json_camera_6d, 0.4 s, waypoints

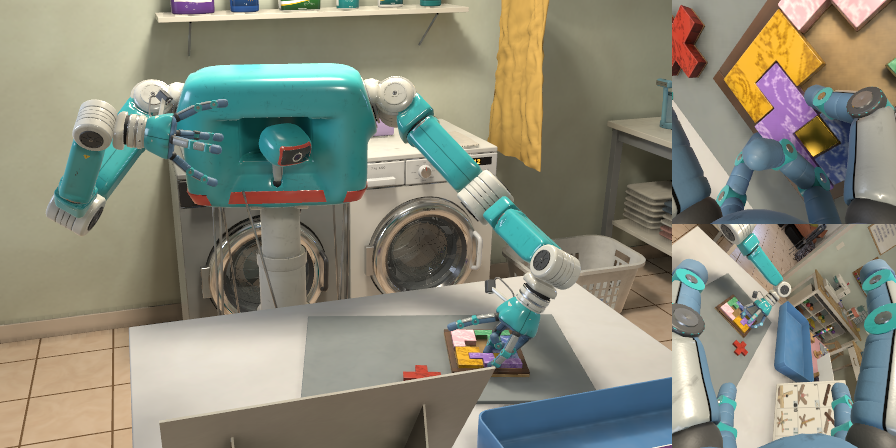R -217 -147 1365, 98 13 16, 12 25 -96, 126, tips 0 -73 123, 72 0 123, 0 72 123, -72 0 123. L 297 256 1446, -51 82 25, 5 -26 96, 44, tips 0 29 123, 97 0 107, 0 -28 123, 17 0 79. Camera 765, -1 -94 -34
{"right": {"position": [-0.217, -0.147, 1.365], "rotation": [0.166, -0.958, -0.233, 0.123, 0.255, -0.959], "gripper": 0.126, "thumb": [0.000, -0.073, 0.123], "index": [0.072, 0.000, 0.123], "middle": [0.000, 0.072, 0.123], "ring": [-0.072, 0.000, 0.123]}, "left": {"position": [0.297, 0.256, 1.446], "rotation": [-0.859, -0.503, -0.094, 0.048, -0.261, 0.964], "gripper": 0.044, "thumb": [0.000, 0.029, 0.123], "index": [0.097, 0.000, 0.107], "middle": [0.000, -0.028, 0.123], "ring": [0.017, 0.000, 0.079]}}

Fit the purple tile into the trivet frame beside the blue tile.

{"right": {"position": [-0.217, -0.147, 1.366], "rotation": [0.166, -0.958, -0.232, 0.123, 0.254, -0.959], "gripper": 0.126, "thumb": [0.000, -0.073, 0.123], "index": [0.072, 0.000, 0.123], "middle": [0.000, 0.072, 0.123], "ring": [-0.072, 0.000, 0.123]}, "left": {"position": [0.297, 0.256, 1.446], "rotation": [-0.859, -0.503, -0.095, 0.048, -0.263, 0.964], "gripper": 0.041, "thumb": [0.000, 0.024, 0.123], "index": [0.097, 0.000, 0.107], "middle": [0.000, -0.029, 0.124], "ring": [0.017, 0.000, 0.080]}}
